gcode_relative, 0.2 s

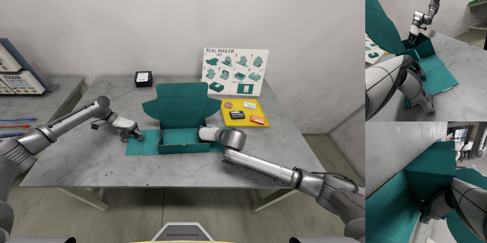R 615 -117 26, 78 -6 -63, 3 100 -5, 0, tips 17 35 121, 21 50 119, 7 49 68, -11 47 60. L 561 266 12, -25 -13 -96, -5 99 -12, 33, tips 14 -14 124, 17 -80 124, 7 -47 80, -11 -43 71. Base. Head 0 49. Camera 128 3 669, 66 0 -76, 0 -100 0

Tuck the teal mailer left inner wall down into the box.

T2 G91 G1 X0.4 Y-1.3 Z8.1 A-0.4 B0.0 C0.3 S17.7
T2 M100 (thumb) 0.8 -2.3 -1.0
